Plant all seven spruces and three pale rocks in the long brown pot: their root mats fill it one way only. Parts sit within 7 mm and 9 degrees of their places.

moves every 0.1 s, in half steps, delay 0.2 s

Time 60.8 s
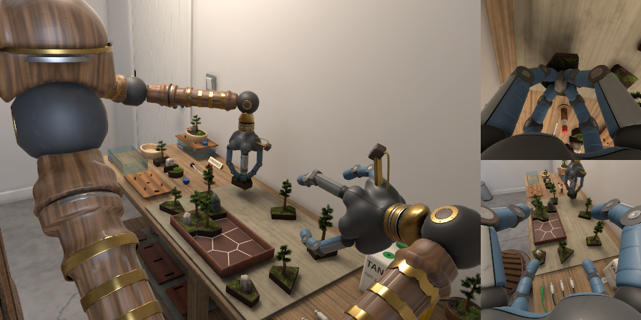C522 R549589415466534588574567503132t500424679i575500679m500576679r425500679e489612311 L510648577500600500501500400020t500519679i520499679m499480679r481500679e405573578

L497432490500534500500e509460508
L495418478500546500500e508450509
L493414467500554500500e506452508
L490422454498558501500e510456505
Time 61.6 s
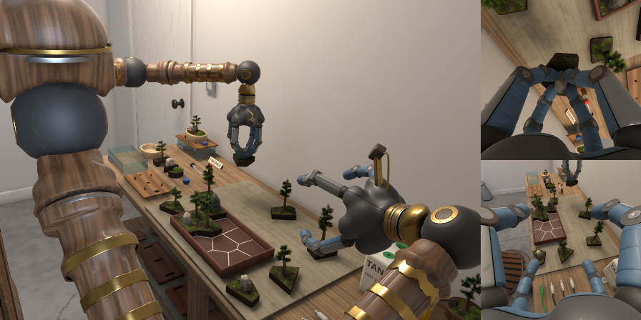C522 R549589415466534588574567503132t500424679i575500679m500576679r425500679e489612311 L508619564500600500438500421020t500519679i520499679m499480679r481500679e405558582

L487482429500558500500e515488496
L487490429500558500500e516494494
L486496431498556501500e518498493
L486498431498556501500e519500492
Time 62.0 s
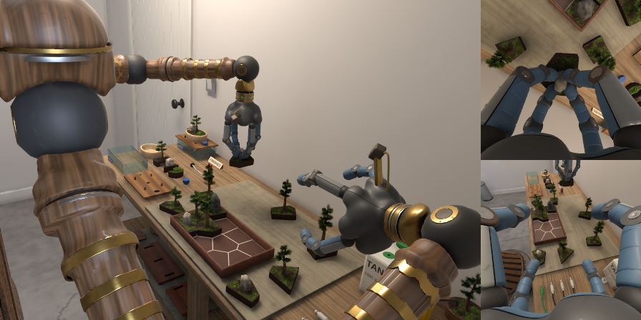C522 R549589415466534588574567503132t500424679i575500679m500576679r425500679e489611311 L506614548500600501410501456020t500519679i520499679m499480679r481500679e407555581

L486498431498558501500e525498489
L486500431498558501500e527500488
L486498431498556501500e528500487
L486498431498556501500e528500487
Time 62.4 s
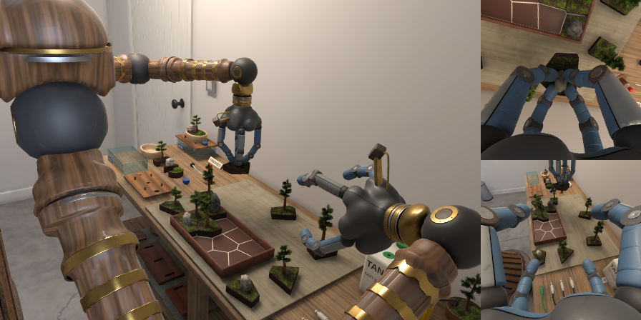C522 R549589415466534588574567503132t500424679i575500679m500576679r425500679e489612311 L503614531499600500400499506020t500519679i520499679m499480679r481500679e411554579

L486498431498556501500e530500485
L486502431497556500500t501492496i486501493m503512494r511499494e533500483
L487506429497558500500
L486514431500558500500
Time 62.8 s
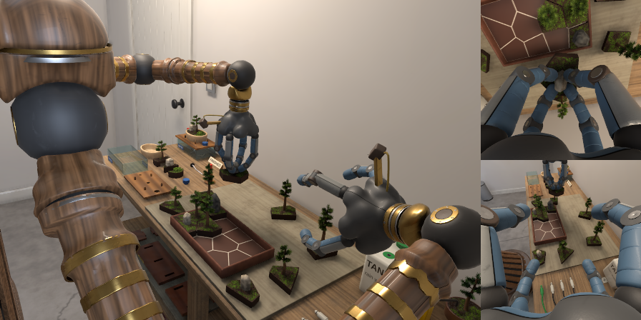C522 R549589415466534588574567503132t500424679i575500679m500576679r425500679e489612311 L501614517499600500410499543020t500519679i520499679m499480679r481500679e416554577

L486522431500556500500
L487534432497556500500e533514477
L488546437497556500500
L489562447497556500500
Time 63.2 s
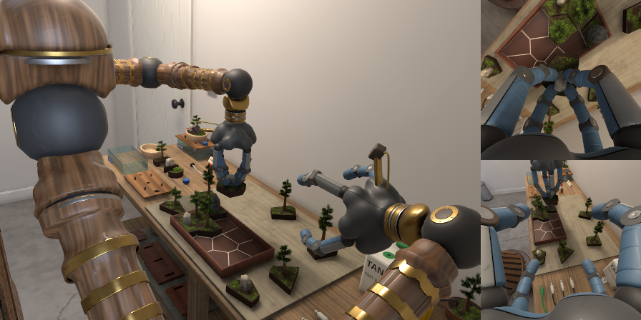C522 R549589415466534588574567503132t500424679i575500679m500576679r425500679e489612311 L498619501499600500437499578020t500519679i520500679m500480679r481500678e423555573

L491572458497556500500
L491574471500550500500
L493570482500542500500e510526487
L495556491499532498500e504518492
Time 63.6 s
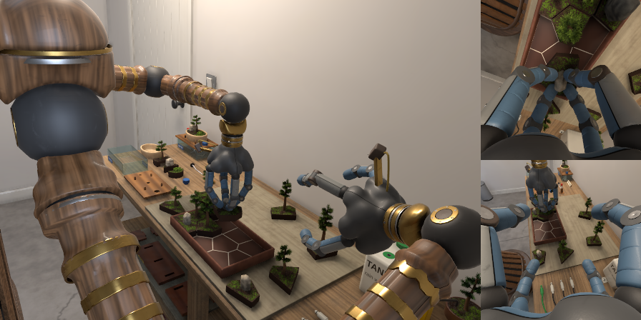C522 R549589415466534588574567503132t500424679i575500679m500576679r425500679e489612311 L497634490498600500476500597020t500519679i520500679m500480679r481500678e428562569

L497542497499522498500
L497532500499514498500
L497522500499510498500t501492496i486500493m501512494r510500495
L496510501
